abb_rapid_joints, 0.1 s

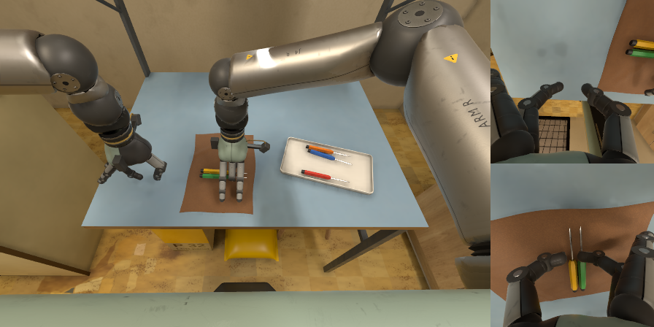R joints 100 3 -114 87 -67 17 -2, 489 30 13, -11 1 -99, -99 7 11, 14, tips 0 -17 129, 23 98 133, 0 15 130, -23 101 130. L joints 120 50 -123 126 -71 10 -109, 430 250 91, 0 0 -100, -2 -100 0, 28, tips 0 24 145, 23 -103 129, 0 -22 147, -23 -103 129. Torso joints 681. Base. Camera 127 1 576, 57 -1 -82, -1 -100 0
T_ROB_R: MoveAbsJ [100.2,2.8,-114.2,86.6,-66.7,17.5,-2.1], vmax, fine, tool0;
T_ROB_R: g_MoveTo 13.9;
T_ROB_R: Set_thumb [0.0,-16.9,128.6];
T_ROB_R: Set_index [23.0,97.9,133.3];
T_ROB_R: Set_middle [0.0,14.7,130.2];
T_ROB_R: Set_ring [-23.0,100.8,130.4];
T_ROB_L: MoveAbsJ [120.5,50.0,-123.3,126.3,-71.3,10.2,-109.0], vmax, fine, tool0;
T_ROB_L: g_MoveTo 27.9;
T_ROB_L: Set_thumb [0.0,23.9,144.8];
T_ROB_L: Set_index [23.0,-102.9,128.8];
T_ROB_L: Set_middle [0.0,-21.6,146.6];
T_ROB_L: Set_ring [-23.0,-102.9,128.8];
Set_torso [680.6];
Set_base [0.0,0.0,0.0];

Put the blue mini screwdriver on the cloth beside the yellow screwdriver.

T_ROB_R: MoveAbsJ [101.4,3.4,-113.5,87.3,-67.5,18.4,-2.1], vmax, fine, tool0;
T_ROB_R: g_MoveTo 14.2;
T_ROB_R: Set_thumb [0.0,-17.5,128.6];
T_ROB_R: Set_index [23.0,103.8,127.3];
T_ROB_R: Set_middle [0.0,14.8,130.1];
T_ROB_R: Set_ring [-23.0,101.8,129.5];
T_ROB_L: g_MoveTo 28.5;
T_ROB_L: Set_thumb [0.0,24.1,145.0];
T_ROB_L: Set_index [23.0,-103.1,129.2];
T_ROB_L: Set_middle [0.0,-22.0,145.8];
T_ROB_L: Set_ring [-23.0,-103.1,129.2];
Set_base [0.0,0.1,0.0];
